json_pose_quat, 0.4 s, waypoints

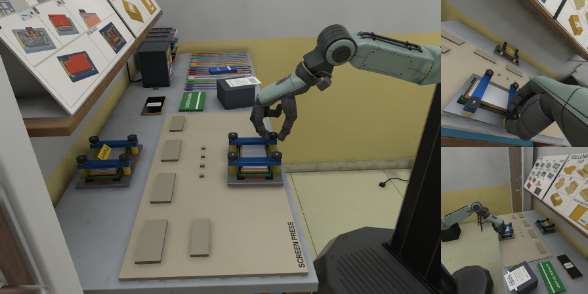R 465 -113 74, 2 -1 -100, 79 -62 2, 21, tips 20 35 148, 31 72 150, 8 78 150, -13 48 80. Base. Camera 853 602 504, -28 -82 -50, -94 34 -3
{"arm": {"position": [0.465, -0.113, 0.074], "rotation": [0.007, 0.899, 0.438, 0.006], "gripper": 0.021, "thumb": [0.020, 0.035, 0.148], "index": [0.031, 0.072, 0.150], "middle": [0.008, 0.078, 0.150], "ring": [-0.013, 0.048, 0.080]}, "base": [0.000, 0.000, 0.000]}

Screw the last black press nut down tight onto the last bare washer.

{"arm": {"position": [0.464, -0.113, 0.074], "rotation": [0.008, 0.896, 0.444, 0.004], "gripper": 0.002, "thumb": [0.020, 0.045, 0.146], "index": [0.030, 0.065, 0.149], "middle": [0.008, 0.073, 0.148], "ring": [-0.013, 0.048, 0.078]}, "base": [0.000, 0.000, 0.001]}
